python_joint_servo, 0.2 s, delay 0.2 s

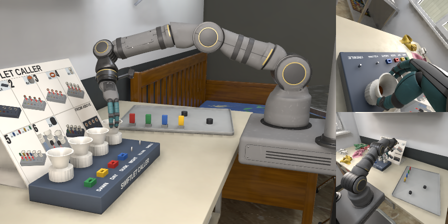R joints -11 62 4 44 32 86 -111, 538 210 108, 0 0 -100, -49 87 0, 52, tips 12 7 104, 20 71 105, 5 72 105. Torso joints 532. Base. Camera 68 1139 395, 30 -92 -24, -95 -31 1
arm.servo_j([-0.191, 1.081, 0.078, 0.762, 0.552, 1.509, -1.941])
arm.gripper.move(0.052)
arm.move_thumb(0.012, 0.007, 0.104)
arm.move_index(0.020, 0.071, 0.105)
arm.move_middle(0.005, 0.072, 0.105)
torso.move(0.532)
base.move(0.000, 0.000, 0.000)

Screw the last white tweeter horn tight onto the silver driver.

arm.servo_j([-0.221, 0.714, -0.007, 1.401, 0.785, 0.901, -1.613])
arm.gripper.move(0.037)
arm.move_thumb(0.013, 0.015, 0.104)
arm.move_index(0.020, 0.065, 0.105)
arm.move_middle(0.005, 0.068, 0.104)
